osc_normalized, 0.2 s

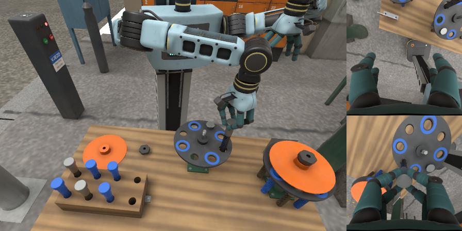R 497 68 1037, 0 0 -100, -96 -29 0, 6, tips 20 -11 129, 19 11 130, -19 9 129, -19 -10 129. L 329 273 1162, 0 0 -100, 0 -100 0, 112, tips 19 66 131, 19 -66 131, -19 -66 131, -19 66 131. Base. Camera 845 -198 1441, -70 15 -69, 19 98 2

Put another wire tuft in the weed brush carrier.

[0.002, -0.003, -0.241, 0.000, 0.000, 0.000, 1.00, 0.000, 0.000, 0.000, 0.000, 0.000, 0.000, 0.000, 0.000, 0.000, 0.000, 0.000, 0.000, 0.000, 0.000, 0.000, 0.000, 0.000, 0.000, -1.00, 0.000, 0.000, 0.000, 0.000, 0.000, 0.000, 0.000, 0.000, 0.000, 0.000, 0.000, 0.000, 0.000, 0.000, 0.000]
